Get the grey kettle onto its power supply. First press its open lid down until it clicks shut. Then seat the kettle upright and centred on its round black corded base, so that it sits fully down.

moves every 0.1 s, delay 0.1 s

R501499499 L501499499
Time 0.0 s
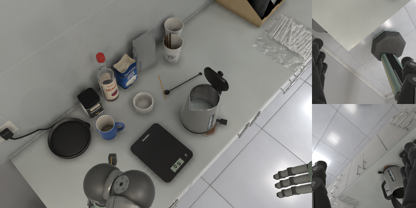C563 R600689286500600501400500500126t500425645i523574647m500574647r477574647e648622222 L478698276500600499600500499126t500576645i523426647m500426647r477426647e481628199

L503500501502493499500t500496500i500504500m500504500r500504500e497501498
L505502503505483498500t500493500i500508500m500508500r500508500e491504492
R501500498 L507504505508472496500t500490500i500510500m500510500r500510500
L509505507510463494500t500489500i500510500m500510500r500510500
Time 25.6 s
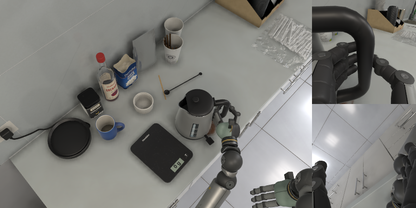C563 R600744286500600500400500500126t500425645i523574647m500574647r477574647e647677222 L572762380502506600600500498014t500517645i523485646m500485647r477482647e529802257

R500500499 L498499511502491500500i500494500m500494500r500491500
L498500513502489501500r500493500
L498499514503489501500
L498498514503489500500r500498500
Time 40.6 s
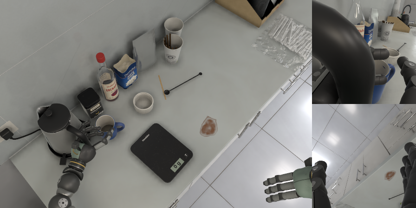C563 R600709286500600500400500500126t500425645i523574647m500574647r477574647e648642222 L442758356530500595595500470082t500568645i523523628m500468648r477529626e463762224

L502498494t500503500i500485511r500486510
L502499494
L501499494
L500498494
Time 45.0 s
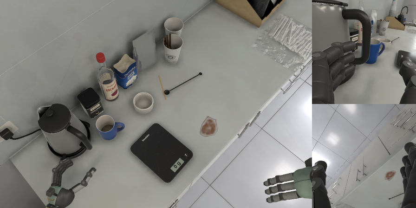C563 R600709286500600500400500500126t500425645i523574647m500574647r477574647e648642222 L427758317529500596596500471078t500572644i523477646m500476649r477478647e456770193

done
